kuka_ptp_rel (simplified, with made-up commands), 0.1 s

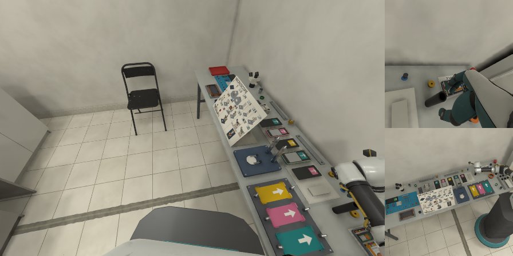R joints -3 54 82 19 -96 112, 288 -660 157, 1 0 -100, -46 -89 0, 42, tips 15 18 124, 24 76 125, 6 76 125, -10 41 66, -21 39 59. Torso joints 443. Base. Camera 68 1 783, 65 7 -76, 10 -99 0

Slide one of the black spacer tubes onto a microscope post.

PTP_REL {A1 -0.65, A2 0.60, A3 -0.10, A4 0.76, A5 0.58, A6 0.43}
GRIP(42.5)
